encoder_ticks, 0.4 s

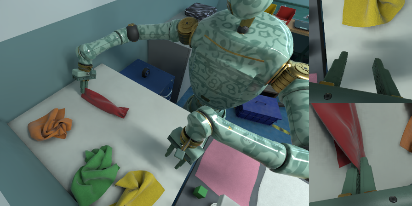R joints 77 64 -61 70 106 -70 -82, 652 -495 813, 49 15 -86, 85 17 51, 3. L joints 101 30 -85 104 97 -102 98, 594 99 871, 39 -4 -92, -12 -99 -1, 43. Torso joints 190. Base. Camera 761 140 1405, -45 -41 -79, -71 71 4
2927,2781,1358,2847,3251,1252,1110,3,3202,2393,1077,3226,3154,892,3163,43,190,0,0,2048

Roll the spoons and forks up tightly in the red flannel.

2960,2741,1361,2743,3270,1184,1076,4,3204,2383,1071,3203,3128,894,3219,43,190,0,0,2048
